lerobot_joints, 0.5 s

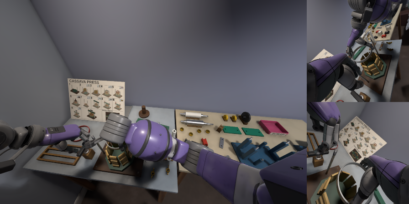R joints 53 8 -55 113 4 -102 52, 438 51 168, 1 0 -100, 99 10 1, 96, tips 15 -20 118, 21 118 117, 4 117 118, -12 113 119. L joints 117 73 -115 120 96 -38 -20, 410 200 202, 0 0 -100, -50 87 0, 17, tips 15 -31 125, 24 -63 126, 6 -63 125, -10 -40 66. Torso joints 485. Base. Camera 139 -25 606, 73 -22 -65, -29 -96 0
{"right_j1.pos": 53.3, "right_j2.pos": 7.8, "right_j3.pos": -55.1, "right_j4.pos": 113.2, "right_j5.pos": 4.2, "right_j6.pos": -102.0, "right_j7.pos": 51.8, "right_grip.pos": 100, "right_thumb_x.pos": 15.2, "right_thumb_y.pos": -20.4, "right_thumb_z.pos": 118.3, "right_index_x.pos": 21.1, "right_index_y.pos": 117.5, "right_index_z.pos": 116.6, "right_middle_x.pos": 3.7, "right_middle_y.pos": 117.3, "right_middle_z.pos": 118.5, "right_ring_x.pos": -12.2, "right_ring_y.pos": 113.4, "right_ring_z.pos": 118.5, "left_j1.pos": 116.9, "left_j2.pos": 72.6, "left_j3.pos": -114.9, "left_j4.pos": 119.7, "left_j5.pos": 95.7, "left_j6.pos": -38.1, "left_j7.pos": -19.6, "left_grip.pos": 18, "left_thumb_x.pos": 15.1, "left_thumb_y.pos": -30.9, "left_thumb_z.pos": 125.0, "left_index_x.pos": 23.8, "left_index_y.pos": -62.8, "left_index_z.pos": 125.6, "left_middle_x.pos": 6.2, "left_middle_y.pos": -63.3, "left_middle_z.pos": 125.4, "left_ring_x.pos": -10.1, "left_ring_y.pos": -40.0, "left_ring_z.pos": 65.6, "t1.pos": 485.1, "forward.pos": 0.0, "left.pos": 0.0, "turn_left.pos": 0.0}

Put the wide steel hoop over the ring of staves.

{"right_j1.pos": 50.4, "right_j2.pos": 6.0, "right_j3.pos": -59.7, "right_j4.pos": 111.8, "right_j5.pos": 0.2, "right_j6.pos": -100.8, "right_j7.pos": 54.9, "right_grip.pos": 100, "right_thumb_x.pos": 15.0, "right_thumb_y.pos": -12.5, "right_thumb_z.pos": 121.0, "right_index_x.pos": 20.8, "right_index_y.pos": 112.6, "right_index_z.pos": 119.0, "right_middle_x.pos": 3.8, "right_middle_y.pos": 115.2, "right_middle_z.pos": 119.1, "right_ring_x.pos": -12.2, "right_ring_y.pos": 113.6, "right_ring_z.pos": 117.9, "left_j1.pos": 116.9, "left_j2.pos": 72.7, "left_j3.pos": -114.9, "left_j4.pos": 119.7, "left_j5.pos": 95.7, "left_j6.pos": -38.0, "left_j7.pos": -19.7, "left_grip.pos": 18, "left_thumb_x.pos": 15.0, "left_thumb_y.pos": -31.1, "left_thumb_z.pos": 125.0, "left_index_x.pos": 23.8, "left_index_y.pos": -63.4, "left_index_z.pos": 125.6, "left_middle_x.pos": 6.2, "left_middle_y.pos": -63.9, "left_middle_z.pos": 125.4, "left_ring_x.pos": -10.1, "left_ring_y.pos": -40.8, "left_ring_z.pos": 65.0, "t1.pos": 485.3, "forward.pos": -0.1, "left.pos": 0.2, "turn_left.pos": 0.0}
